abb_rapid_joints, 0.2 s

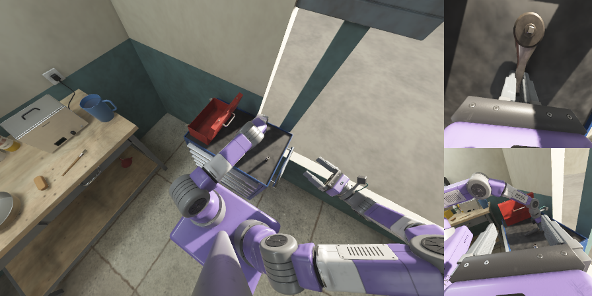R joints 41 34 5 113 60 78 32, 417 -191 335, 28 96 -7, 95 -29 -8, 94. L joints -15 87 -38 54 28 38 166, 626 123 27, 16 -1 -99, -9 -100 0, 15. Torso joints 324. Camera 23 34 953, 37 24 -90, 54 -84 0
T_ROB_R: MoveAbsJ [40.7,33.6,5.4,113.0,60.5,78.0,32.1], vmax, fine, tool0;
T_ROB_R: g_MoveTo 94.0;
T_ROB_L: MoveAbsJ [-15.1,86.9,-37.9,53.8,27.9,38.2,165.8], vmax, fine, tool0;
T_ROB_L: g_MoveTo 14.7;
Set_torso [324.3];

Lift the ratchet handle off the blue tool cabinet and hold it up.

T_ROB_R: MoveAbsJ [40.7,33.6,5.4,113.0,60.5,78.1,32.1], vmax, fine, tool0;
T_ROB_L: MoveAbsJ [-14.6,87.8,-37.6,53.5,28.2,36.8,165.4], vmax, fine, tool0;
T_ROB_L: g_MoveTo 0.0;
